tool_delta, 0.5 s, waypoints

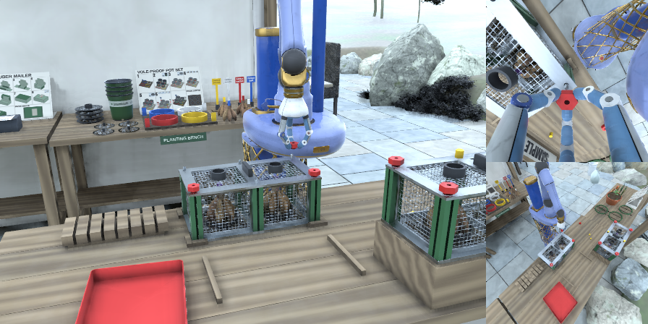R 146 394 1298, 0 100 1, 78 -1 62, 23, tips 0 -19 145, 17 10 145, -17 10 145. Base. Camera 584, -1 33 94, 100 3 0

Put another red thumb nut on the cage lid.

R502499503501500500485t500522487i473484481m528484481
